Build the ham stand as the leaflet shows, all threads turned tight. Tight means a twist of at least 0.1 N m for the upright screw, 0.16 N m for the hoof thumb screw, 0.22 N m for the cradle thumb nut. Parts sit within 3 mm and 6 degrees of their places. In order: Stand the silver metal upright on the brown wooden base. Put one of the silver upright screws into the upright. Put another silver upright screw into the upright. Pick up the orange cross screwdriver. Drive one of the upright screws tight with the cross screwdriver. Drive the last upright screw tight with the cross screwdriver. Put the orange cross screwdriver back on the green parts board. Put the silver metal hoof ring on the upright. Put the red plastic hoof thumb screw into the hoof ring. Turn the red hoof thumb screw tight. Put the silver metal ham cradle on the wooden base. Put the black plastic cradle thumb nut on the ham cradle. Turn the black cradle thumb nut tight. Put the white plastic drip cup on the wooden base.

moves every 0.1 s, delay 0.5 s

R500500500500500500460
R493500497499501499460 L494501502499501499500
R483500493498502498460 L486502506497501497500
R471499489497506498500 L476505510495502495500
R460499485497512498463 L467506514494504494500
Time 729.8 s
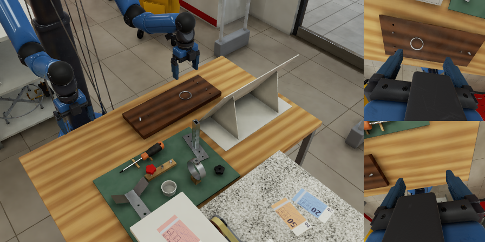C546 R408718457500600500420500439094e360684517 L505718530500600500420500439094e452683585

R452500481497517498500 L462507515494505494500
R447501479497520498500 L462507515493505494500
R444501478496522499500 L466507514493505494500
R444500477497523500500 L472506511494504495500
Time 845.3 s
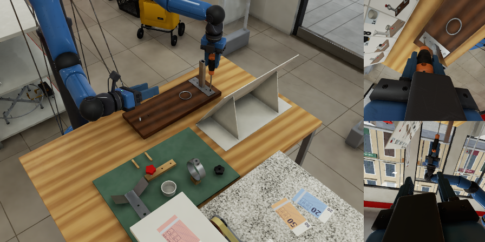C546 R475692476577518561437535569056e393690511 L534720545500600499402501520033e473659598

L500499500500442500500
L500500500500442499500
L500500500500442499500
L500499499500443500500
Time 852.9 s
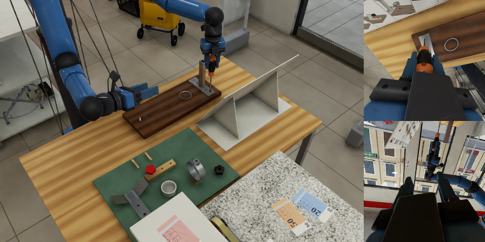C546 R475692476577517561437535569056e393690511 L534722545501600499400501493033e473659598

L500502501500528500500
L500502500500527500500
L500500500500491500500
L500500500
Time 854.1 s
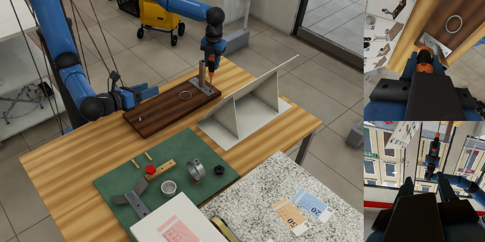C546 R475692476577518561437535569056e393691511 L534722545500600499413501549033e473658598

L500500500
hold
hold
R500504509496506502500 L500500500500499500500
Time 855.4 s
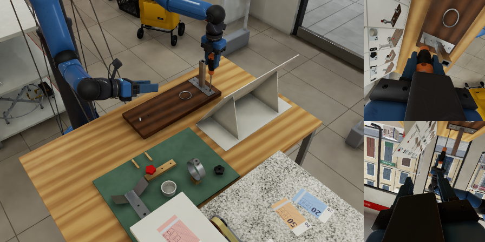C546 R476697486589532531457543579056e382700536 L533718545498600499422499562033e473657597

R497504518491515503500 L466497488504468518500
R497503516495509501500 L468495483503467518500
R498503510498504501500 L470495477503467518500
R499502503499501500500 L473495473504467519500
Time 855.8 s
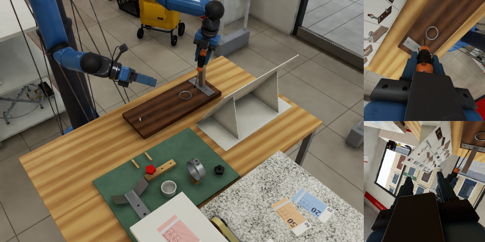C546 R475700495590542494479556580056e367701555 L518712541476597499406477524033e473656595

L477493470504467519500
L480492469503467519500
L482492468503466518500
L484492468504466518500
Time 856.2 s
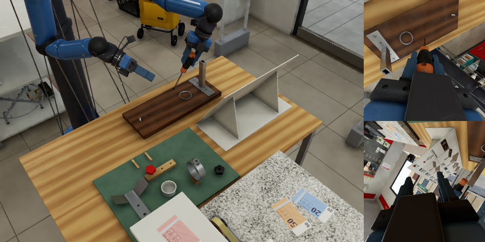C546 R474702503585544471492564576056e358699558 L503711535454588486416452476033e471660597

L486492468503469517500
L488492468502473515500
L491493472501481510500
L493495478501490505500
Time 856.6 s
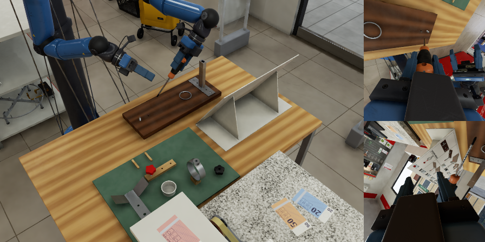C546 R474703502585544471493565576056e357699558 L493708522443574465454436438033e468664597

L496497488
hold
hold
hold
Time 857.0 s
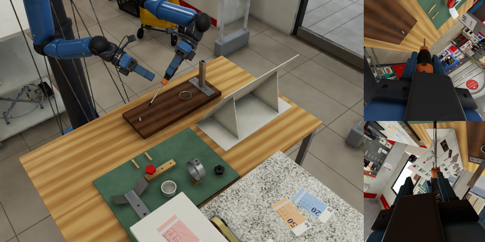C546 R474703503585544471493565576056e357699558 L487704508447564445501435424033e463669598

hold
R507503498
R514507496500501501500
R519509494
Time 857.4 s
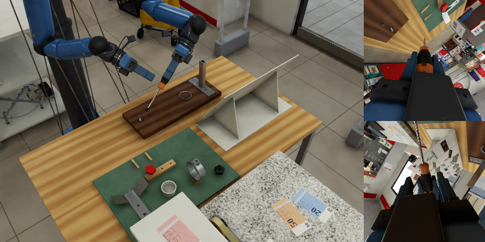C546 R474703502585544471493565576056e357699558 L486703503448563442506435424033e462668596

R520510494
R516508495
R510505497
R504502499
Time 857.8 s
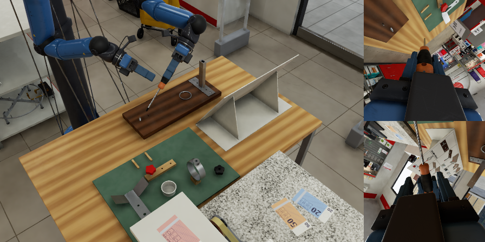C546 R476704502585544471493565576056e360700556 L486703504448563442506435424033e462668596

hold
hold
R500500500500500499460
R500500500500500500460
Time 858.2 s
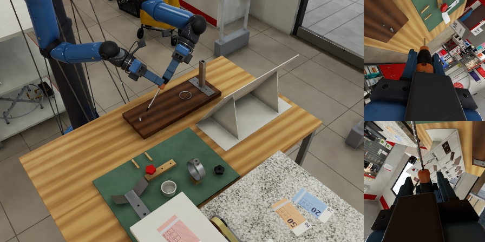C546 R484708499584545470493565576056e366700553 L486704503448563442506435424033e462668596

R500500500500500500460
hold
hold
R499500500500500500460
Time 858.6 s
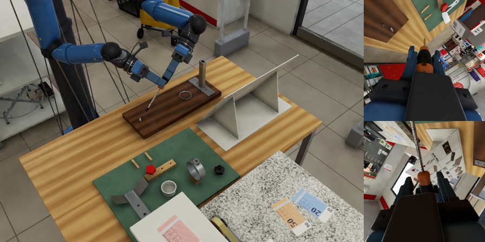C546 R484708499584544470493565576056e366701553 L486703504448563442506435424033e462668596

hold
hold
hold
hold
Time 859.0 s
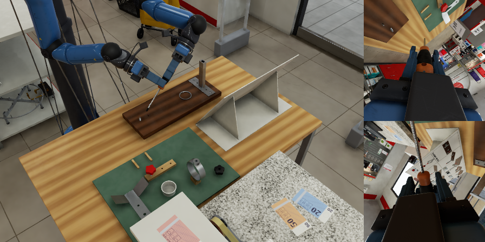C546 R485708499585544470493565576034e366701553 L486703503448563442506435424033e462668596

R500499500
hold
hold
L499499500500500500529
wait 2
L500500501
hold
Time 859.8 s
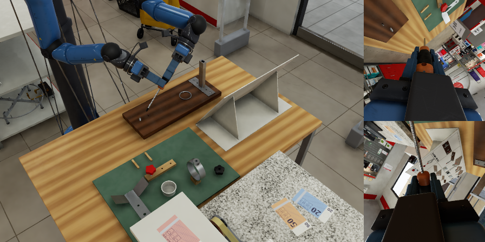C546 R485708499585544470493565576029e366701553 L486703503448563442506435424033e462668596

hold
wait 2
L501497502
L505493506
L509489511
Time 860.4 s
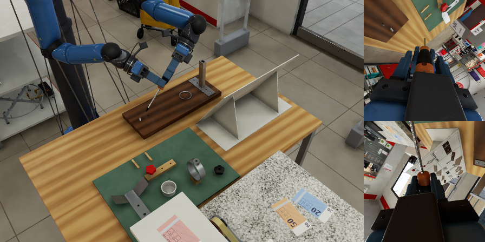C546 R485708499585544470493565576029e366701553 L486703504448563442506435424062e462668596

L512484515
R498504496501500501500 L514482517
R496511488502499504500 L514483516
R493519480503498509500 L512485514
R490527473505497515500 L510487511
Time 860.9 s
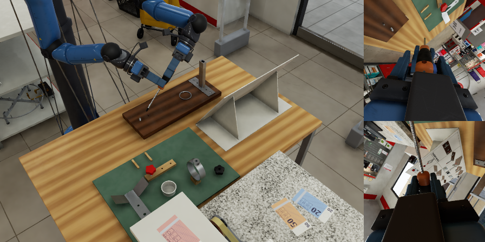C546 R485708499585544470493565576029e366701553 L487701505448563442506435424062e463668598

R488531469507496520500 L507491507
R487533467508495523500
R486534466508495523500
R485534466508495523500 L499500500
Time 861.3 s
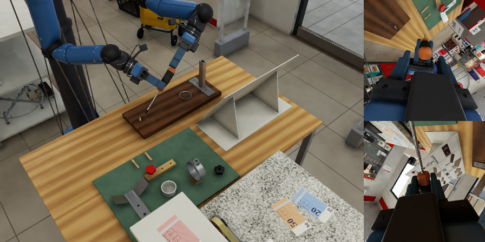C546 R483712496583548472489563577029e369701552 L494694512448563442507435424062e466668601

R485533467508495524500
R484532467508495524500
R484531468507495523500
R486531470507496522500
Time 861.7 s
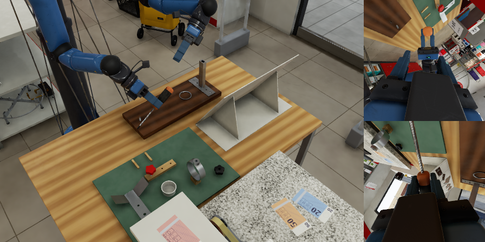C546 R478726482566574484467547582029e383700540 L496691515448563442507435424062e467667601

R488528474506497518500
R490525479504497511500
R493522487501499505500
R497519494500500502500
